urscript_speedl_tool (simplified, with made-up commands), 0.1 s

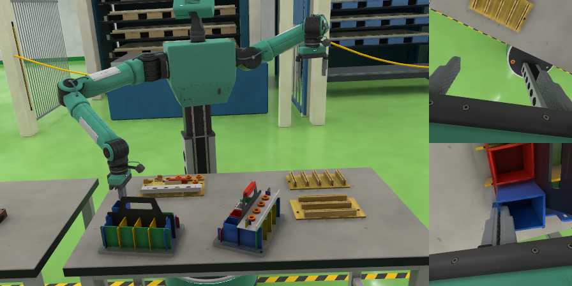R -381 688 1285, 0 100 -2, -14 -2 -99, 2. L 414 315 1689, 0 100 0, -97 0 -24, 110. Base. Camera 815, -2 34 94, 100 5 0

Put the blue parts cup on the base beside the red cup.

right: speedl(in_tool([-0.004, -0.002, 0.087, 0.00, 0.00, 0.00]), a=5)
right: rq_move(255)
left: speedl(in_tool([0.000, 0.000, 0.000, 0.00, 0.00, 0.00]), a=5)
left: rq_move(0)
set_base([0.000, 0.000, 0.00])
